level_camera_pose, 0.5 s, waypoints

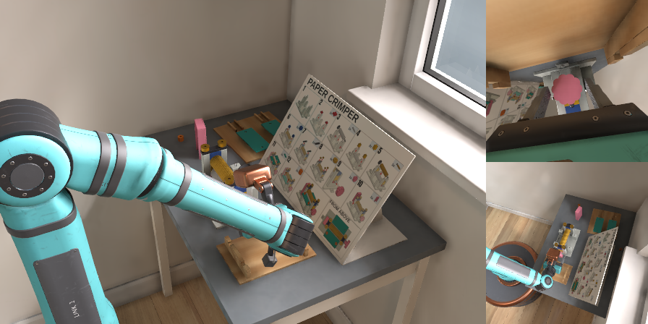R 6 849 935, -39 48 79, -90 -1 -43, 67. Camera 903, 0 60 80, 100 0 0
R501712484461548579410499457067

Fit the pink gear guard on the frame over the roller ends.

R503707479464548580409499459067
